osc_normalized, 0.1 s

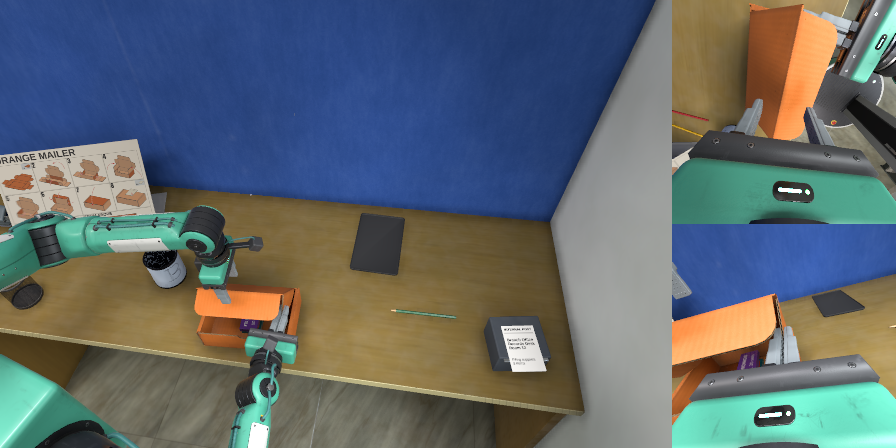R 552 -117 128, 96 24 -11, 24 -97 -6, 2. L 523 -3 214, 4 -1 -100, -94 -34 -3, 62. Base. Camera 106 -496 1094, 58 29 -76, 41 -91 -4

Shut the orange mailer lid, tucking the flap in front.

[0.000, 0.000, 0.000, 0.000, 0.000, 0.000, 0.99, 0.002, -0.009, -0.070, -0.002, 0.005, -0.020, -0.01, 0.000, 0.000, 0.000]
